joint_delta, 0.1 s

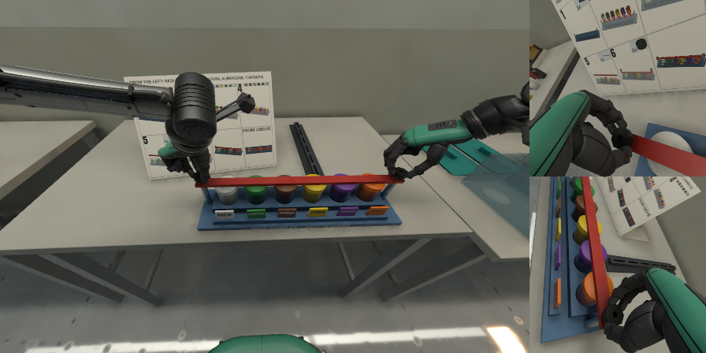R joints 122 87 -106 104 116 -68 -41, 467 -353 123, -1 -1 -100, 58 81 -1, 22, tips 15 28 124, 25 64 126, 7 65 125, -10 41 58, -22 41 53. L joints 130 38 -113 120 78 -96 122, 469 137 122, -1 0 -100, -72 -70 0, 22, tips 16 -28 124, 24 -66 125, 6 -65 125, -10 -40 63, -21 -39 57. Torso joints 209. Base. Head -2 34. Camera 161 -4 411, 72 -3 -70, -4 -100 1

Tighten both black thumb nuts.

R497558517621291564864485t504531488i496483494m499484493r500501498l500501499 L512604491572420639259485t503471489i498517494m500516493r500500498l501499497 B500500500 E501499
